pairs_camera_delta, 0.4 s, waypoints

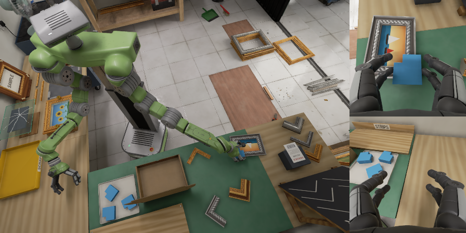R -613 404 990, 40 90 16, -89 43 -14, 86, tips 18 -51 146, 18 51 147, -18 51 147, -18 -51 147. L 417 228 1095, 68 29 68, 8 89 -46, 66, tips 18 41 147, 18 -40 147, -18 -41 147, -18 41 147. Base. Camera 1162, -8 -45 -89

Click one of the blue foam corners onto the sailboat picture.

R: position x=+0 y=+0 z=+0 grip=+1 thumb thumb_x=+0 thumb_y=+0 thumb_z=+1 index index_x=+0 index_y=+0 index_z=+0 middle middle_x=+0 middle_y=+0 middle_z=+0 ring ring_x=+0 ring_y=+0 ring_z=+0 | L: position x=+4 y=-1 z=+8 rotation rx=+0.0 ry=+0.1 rz=+0.0 thumb thumb_x=+0 thumb_y=+0 thumb_z=+0 index index_x=+0 index_y=+0 index_z=+0 middle middle_x=+0 middle_y=+1 middle_z=-1 ring ring_x=+0 ring_y=-1 ring_z=-1 | base forward=+0 left=+0 turn_left=+0.0
